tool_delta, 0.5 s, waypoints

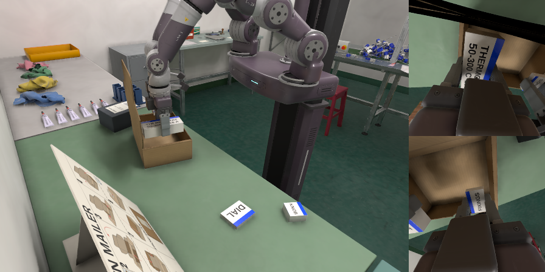R -165 428 925, 0 100 0, -37 0 93, 35. L -132 425 766, 1 100 0, -39 0 92, 58. Base. Camera 545, 1 51 86, 100 -2 0

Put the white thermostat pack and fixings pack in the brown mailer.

R500499509500501500499 L504516512499501501499 B500500500
